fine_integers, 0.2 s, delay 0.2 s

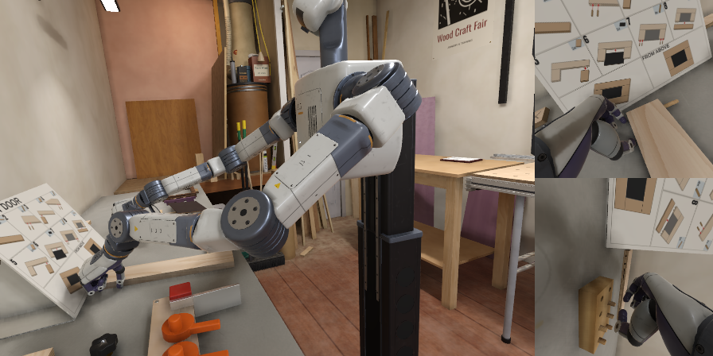R 747 -480 59, 34 -75 -57, 91 41 0, 6, tips 17 32 106, 18 62 108, 7 43 74, -10 40 66, -22 39 59. L 689 -54 15, -2 -34 -94, -100 6 0, 18, tips 15 -23 124, 15 -70 125, 7 -43 74, -10 -40 66, -22 -39 60. Base. Camera 428 682 386, -24 -95 -18, -96 26 -8
74699,-47955,5937,12196,19000,-6400,606,1703,3164,10607,1809,6215,10800,651,4326,7429,-980,4032,6613,-2163,3888,5948,68889,-5396,1521,19665,-20871,3456,1822,1530,-2335,12441,1515,-6987,12519,655,-4328,7385,-981,-3996,6594,-2163,-3898,5962,0,0,0

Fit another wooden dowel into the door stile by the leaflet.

74746,-47927,3798,12196,18996,-6396,667,1699,3158,10607,1809,6192,10789,648,4343,7375,-984,4037,6550,-2142,3880,5943,68907,-5397,1507,19663,-20869,3458,1846,1521,-2311,12444,1497,-6999,12515,650,-4371,7392,-986,-4045,6598,-2100,-3900,5955,1,-10,-3
